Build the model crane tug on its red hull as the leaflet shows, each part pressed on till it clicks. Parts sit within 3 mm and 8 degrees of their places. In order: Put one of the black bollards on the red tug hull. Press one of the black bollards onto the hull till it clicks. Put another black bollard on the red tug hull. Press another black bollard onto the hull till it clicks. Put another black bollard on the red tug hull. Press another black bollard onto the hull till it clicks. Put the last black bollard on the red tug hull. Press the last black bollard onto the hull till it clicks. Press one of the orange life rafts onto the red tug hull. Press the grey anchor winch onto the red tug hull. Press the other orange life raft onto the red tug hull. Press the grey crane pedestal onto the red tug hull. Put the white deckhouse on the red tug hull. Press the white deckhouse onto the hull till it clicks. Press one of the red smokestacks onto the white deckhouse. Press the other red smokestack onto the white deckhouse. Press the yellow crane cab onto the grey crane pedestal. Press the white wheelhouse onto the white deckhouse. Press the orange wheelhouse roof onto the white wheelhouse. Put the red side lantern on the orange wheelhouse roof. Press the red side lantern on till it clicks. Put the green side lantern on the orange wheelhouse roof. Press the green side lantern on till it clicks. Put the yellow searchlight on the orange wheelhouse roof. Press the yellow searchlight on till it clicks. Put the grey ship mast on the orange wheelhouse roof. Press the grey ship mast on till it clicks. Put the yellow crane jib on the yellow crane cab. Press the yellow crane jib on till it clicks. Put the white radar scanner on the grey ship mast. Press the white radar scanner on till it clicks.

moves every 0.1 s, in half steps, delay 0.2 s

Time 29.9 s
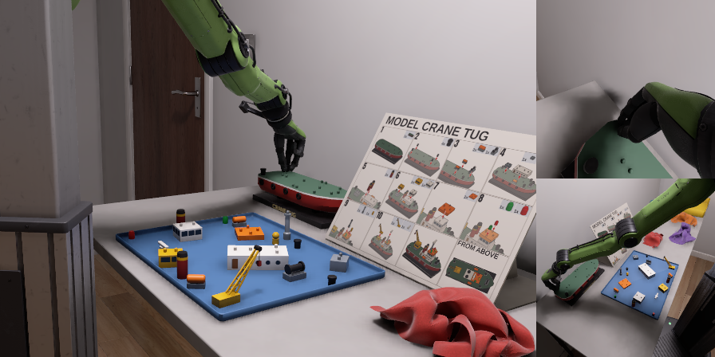C512 R516574639500600500561500579004t515537624i523554625m506557625r490543556e478498555

Rt500498500i499502500m500502500
Rt500497500i500504500m500503500
Rt500496500i500505500m500504500
Rt500496500i500506500m500505500r500498504
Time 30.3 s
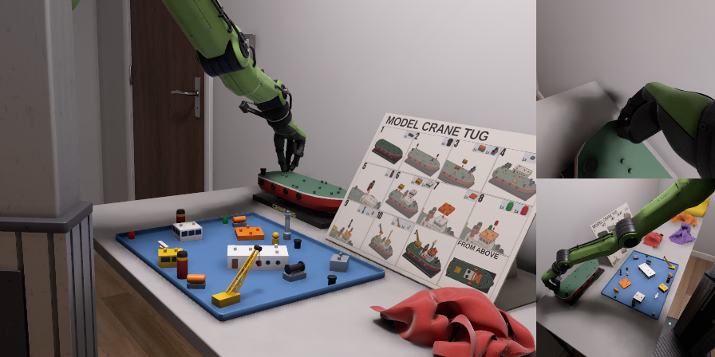C512 R516574639500600500561500579007t515535624i524556625m506558625r490543556e478498555

Rm500503500r500499505
Rr500499505
Rr500499505
R500496500r500499504
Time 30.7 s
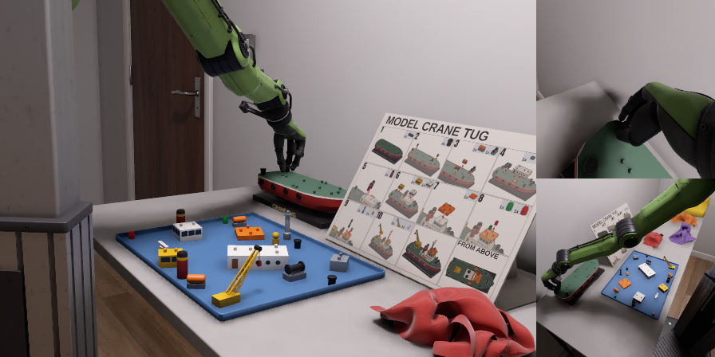C512 R516574639500600500561500579017t515531624i523562625m506563625r490542559e478498555

R500480500500502500500r500499504
R504466501500504500500
R516474511
R528490522
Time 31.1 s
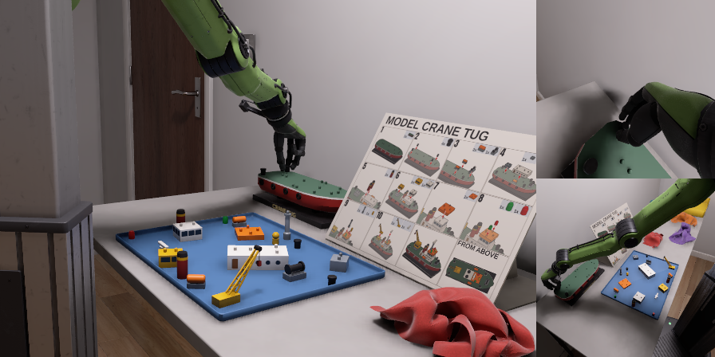C512 R516572640500600500561500579017t515530624i523563625m506563625r490541565e478499554

R519500521500498500500
R508504510
R500508497
R499506494
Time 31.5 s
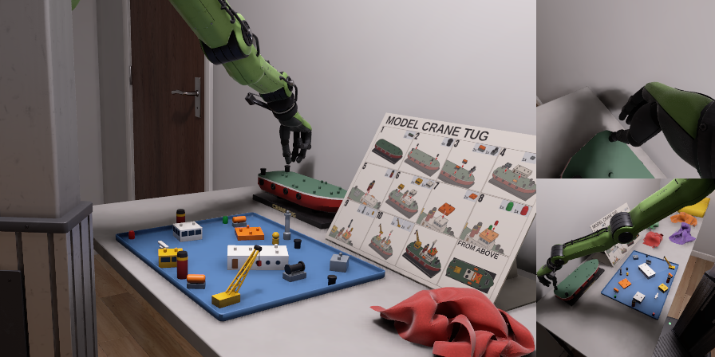C512 R520569643500600500562500578017t515530624i523563625m506564625r490541566e480492561

R500510493
R500514493500500500500
R500518493
R501522491
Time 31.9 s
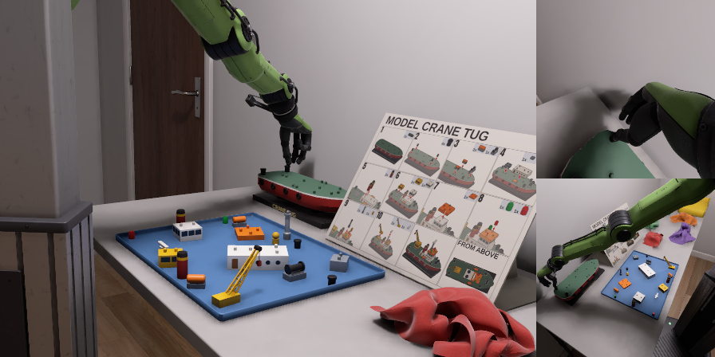C512 R520570642500600501562499579016t516532624i523563625m506563625r490541566e479490562

R501524488t498496501
R502528487t497495501
hold
R501528488t497493502
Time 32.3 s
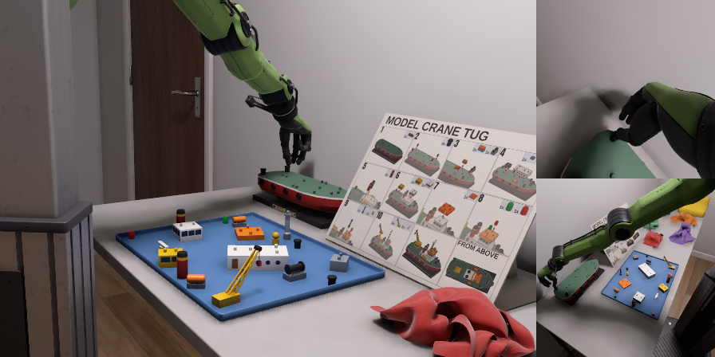C512 R520570642500600502562499579014t517534623i523563625m506563625r490541566e479488563

Rt496492502
hold
R504528488498500499500t497491502
Rt496490503
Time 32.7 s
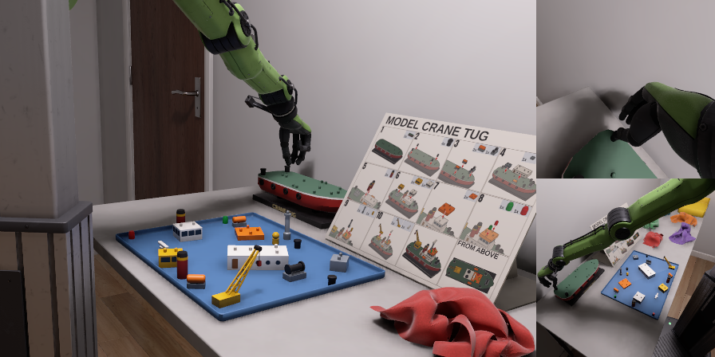C512 R520570642500600502562499579014t516534623i523563625m506563625r490541566e479488564

R504530488500498500500t497490503
R501530488t497489503
R500530486496500499500
R500532483t497490502
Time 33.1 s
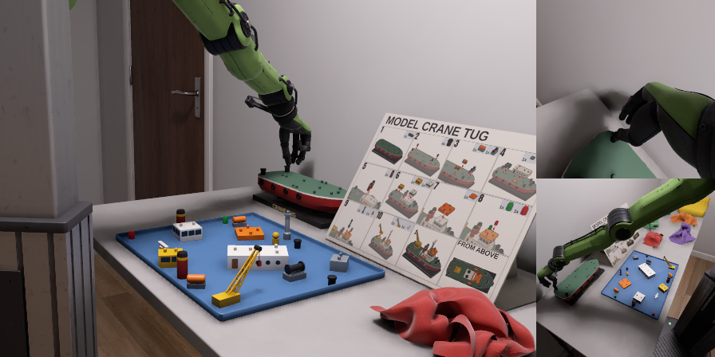C512 R520570643500600503561497579015t515532624i523563625m506563625r490541566e479488564

Rt498489502
R502532480496500499500
R502532480
R504532481t498488502
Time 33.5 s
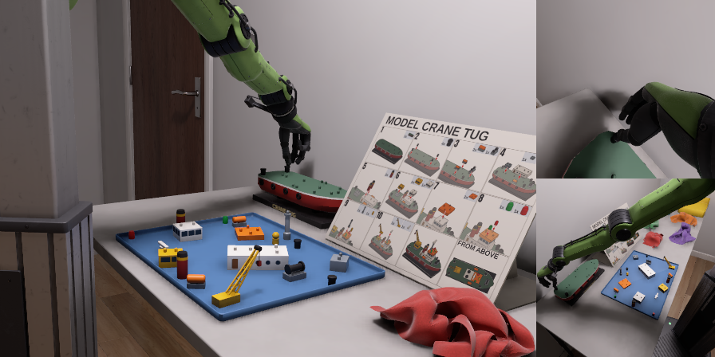C512 R520570643500600503561498579016t514532624i523563625m506563625r490541566e479489563

R505532482t498487502
R507532483
Rt497486502
R505532486497500500500
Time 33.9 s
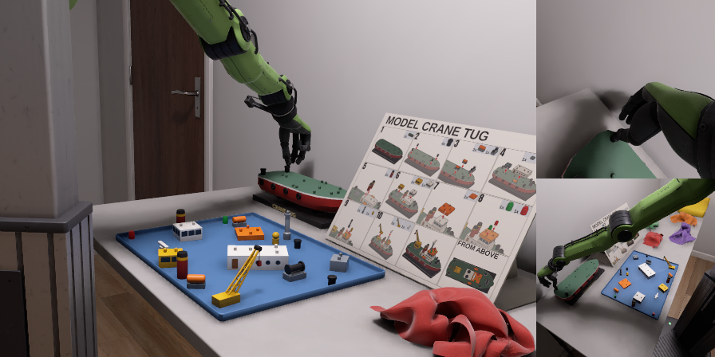C512 R520570642501600503562498579016t516532624i523563625m506563625r490541566e479489563

hold
R502532487
R500532486497498500500e497514490
Re498516489
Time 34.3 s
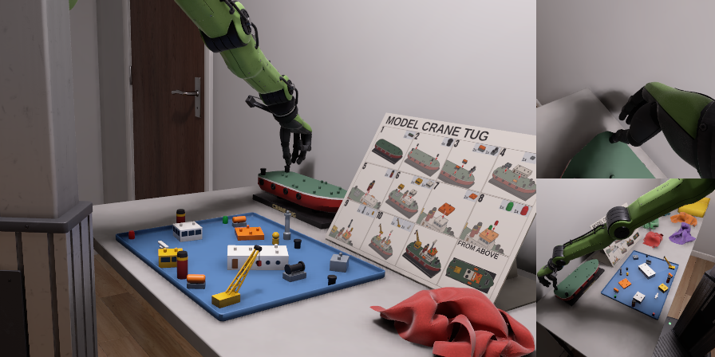C512 R520570643500600503562498579018t516530624i523563625m506563625r490541566e480487564

R500530483496500499500
R501514488
R501496496496502499500
R501490498
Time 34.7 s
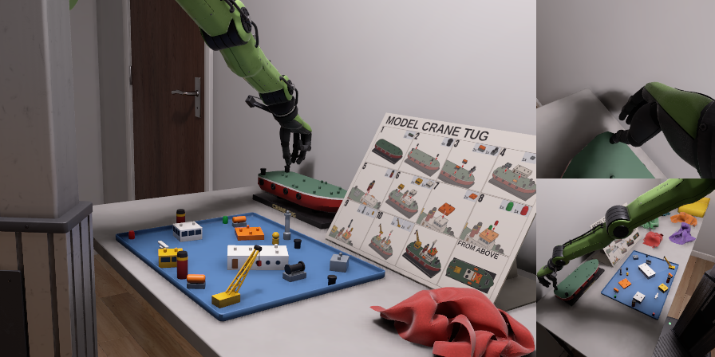C512 R520570643500600503561498579018t515530624i523563625m506563625r490541566e479487564

R503492500498500499500
Rt501507499
Rt502510498
R500498500t502508498i500503500m500502500
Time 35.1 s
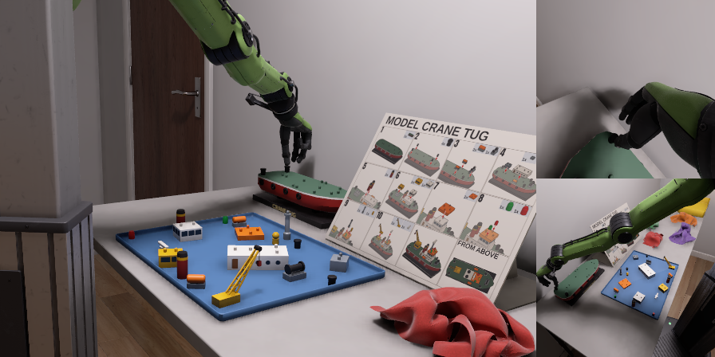C512 R521569643500600500562500578029t513519626i523563625m506563625r490541566e480492560

R500486497500502500500
R499470492498506499500
R498466479498506499500
R496470468500506497500
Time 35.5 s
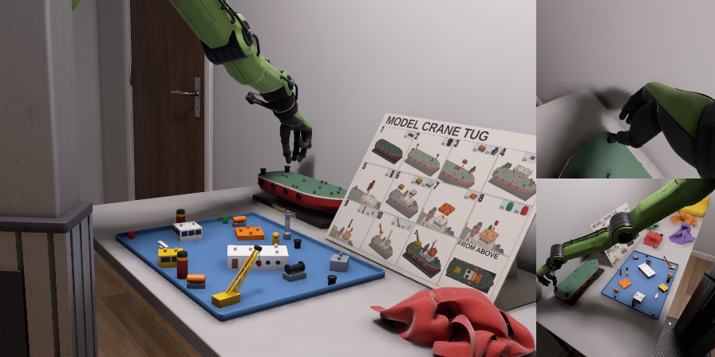C512 R521568643501600500562500578021t515528624i523565625m506565625r490541566e480494559

R494480457503504495500
R492486448505504493500
R488492438505502493500
R480496427505500493500
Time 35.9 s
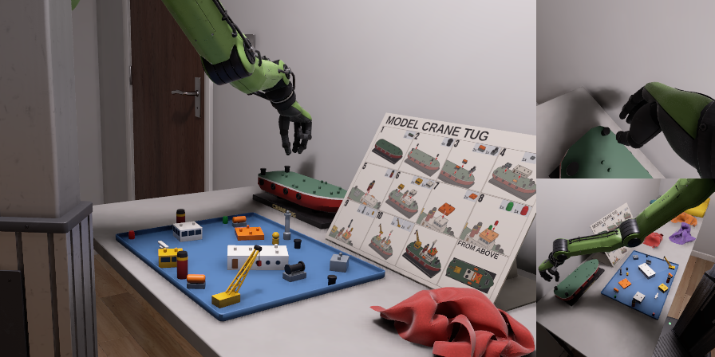C512 R520561636503600500566498575022t515528624i523566625m506565625r490541566e482503547

R471500416503498495500
R464502409503496495500
R460506404502494497500
R456510403501494498500
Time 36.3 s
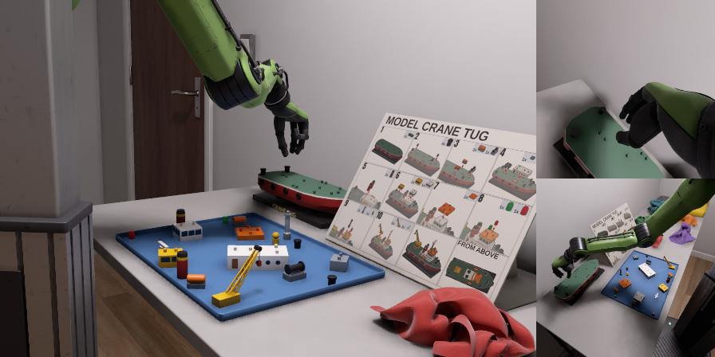C512 R517560622507600503566493575022t515528624i523566625m506565625r490541566e485513528

R452512405499492502500
R448514407496492502500
R449516408495490504500
R452520412495490504500
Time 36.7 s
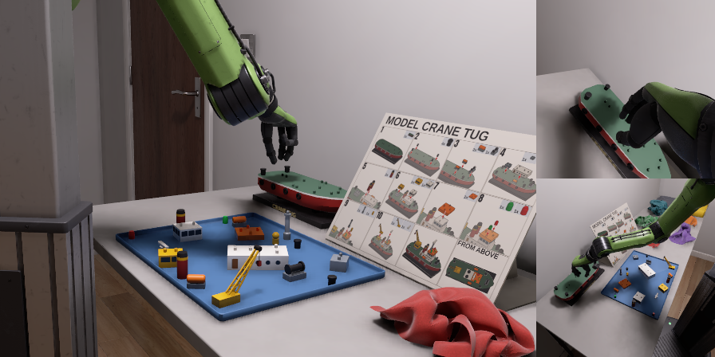C512 R508561601509599505562491578022t515528624i523566625m506565625r490541566e488516505

R461528431495492504500
R472534453497492505500
R484526477
hold
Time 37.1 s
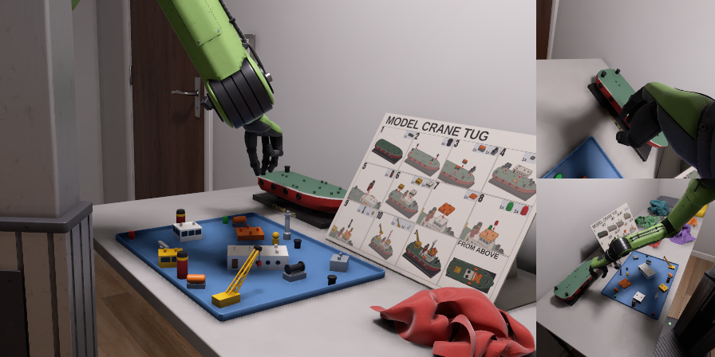C512 R499566582506600502556495583022t515528624i523566625m506565625r490541566e489514486

hold
hold
B500500499
B497500491
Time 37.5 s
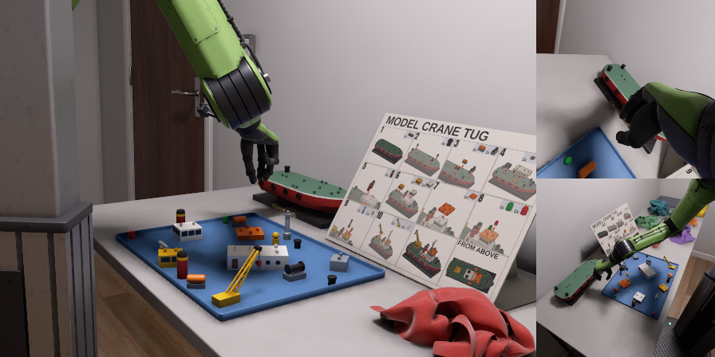C512 R497568580505600502555495583022t515528624i523566625m506565625r490541566e489514485

B490500475
B483501456
R500498493 B478501440
R501498491 B475502432
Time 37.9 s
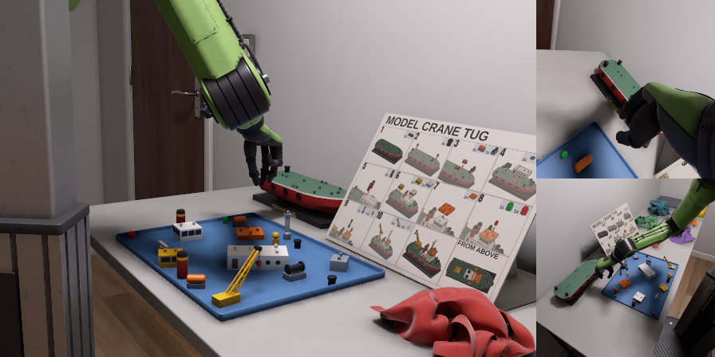C512 R501568575505600501558496581022t515528624i523566625m506565625r490541566e488514481

B474502432
R500500500 B477502438
B482501451
R500500504 B489501470
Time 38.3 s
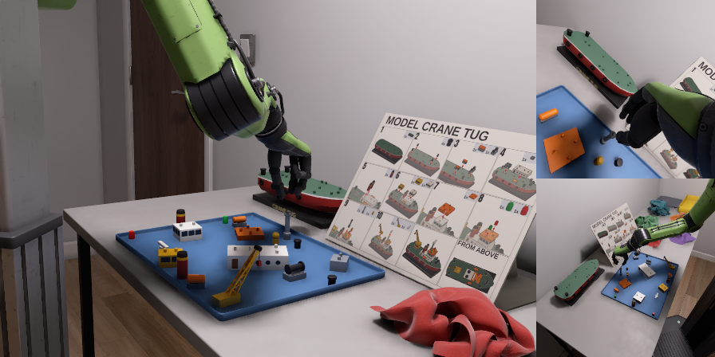C512 R515568541505600501574495568022t515528624i523566625m506565625r490541566e484514450

R500500506
R499500508
hold
hold
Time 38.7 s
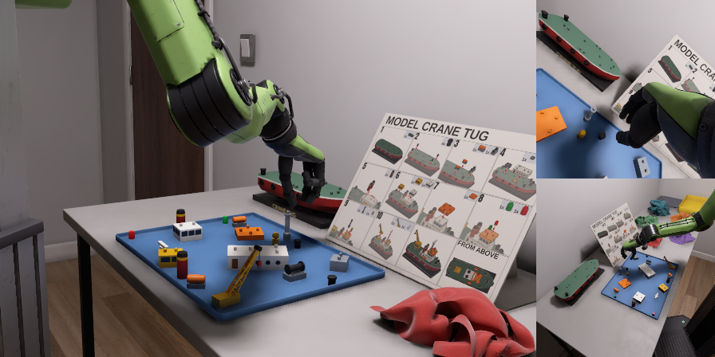C512 R518568531505600501577495563022t515528624i523566625m506565625r490541566e482514443

hold
hold
hold
hold
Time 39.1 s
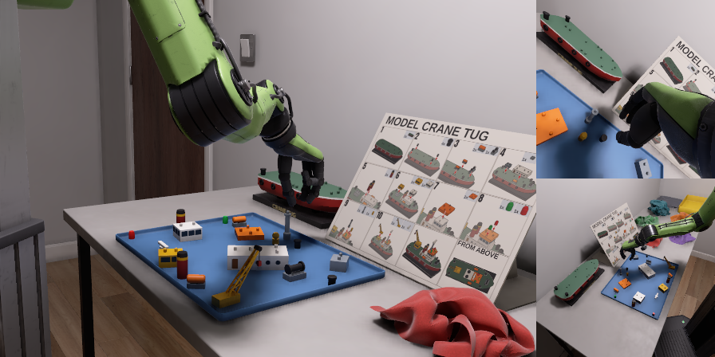C512 R518568533505600501577495564022t515528624i523566625m506565625r490541566e482515444

R499526502499498502500
R497552501499498504500
R497570501500498506500
R499576502501496504500
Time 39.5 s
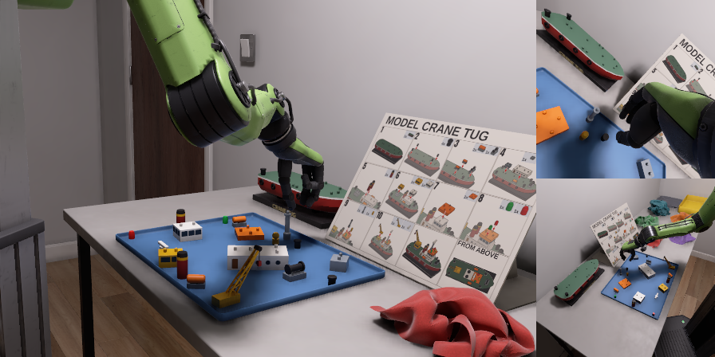C512 R518573533504600500576497564022t515528624i523566625m506565625r490541566e480516445

R499568502501496504500
R500550500
R500534500
R500522500
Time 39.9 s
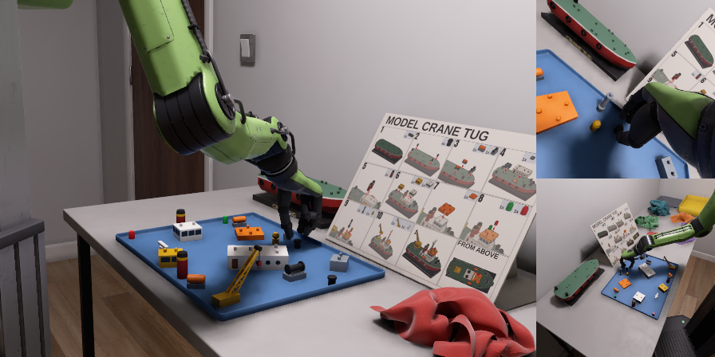C512 R517586533501600500575499566022t515528624i523566625m506565625r490541566e476519448

R500512500500500500500
hold
hold
hold
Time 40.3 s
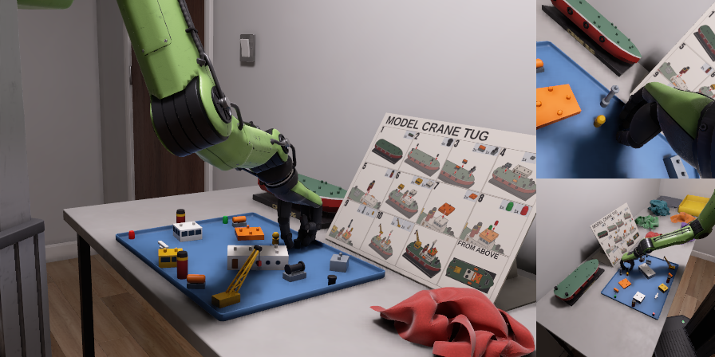C512 R517590533500600500575500566022t515528624i523566625m506565625r490541566e475520450

Rt500504500i500496500m500495500
hold
Ri500496500m500495500
Rt500504500i500496500m500495500
Ri500496500m500495500
Rt500504500i500496500m500495500
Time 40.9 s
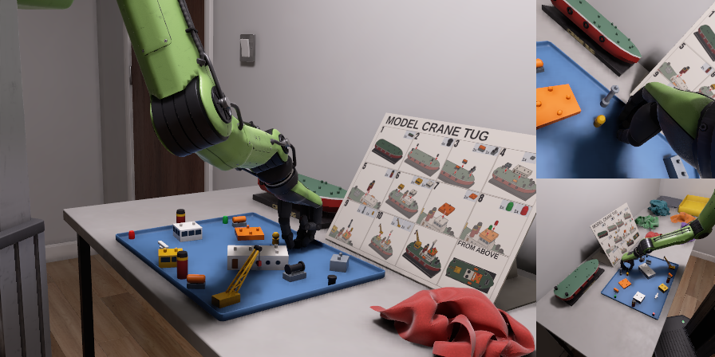C512 R517590533500600500575500566014t515532624i523562625m506561625r490541566e475520450

Rt500504500i500496500m500495500
Rt500499500i500495500m500495500
Rt500502499i500499499m500499499
Rt501507498i499499499m500498498r500500499
